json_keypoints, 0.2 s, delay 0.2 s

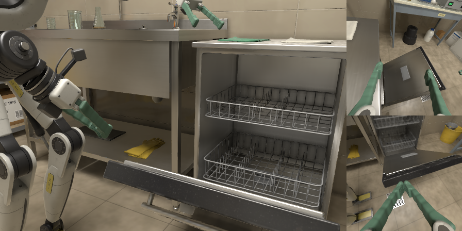R 493 -104 677, 25 65 -72, 97 -22 14, 0. L 504 477 923, 74 -31 -60, -35 -93 5, 124. Camera 945 -584 905, -47 84 -29, 87 49 0
{"right": {"points": [463.1, -182.1, 763.1, 483.0, -101.9, 675.6, 502.3, -106.2, 678.3]}, "left": {"points": [415.6, 514.8, 994.3, 478.8, 410.0, 926.5, 529.4, 544.5, 918.6]}}

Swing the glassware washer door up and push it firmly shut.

{"right": {"points": [455.7, -173.2, 663.2, 475.1, -96.0, 572.9, 494.3, -101.8, 574.3]}, "left": {"points": [416.1, 513.9, 994.3, 479.4, 409.1, 926.5, 530.0, 543.7, 918.6]}}
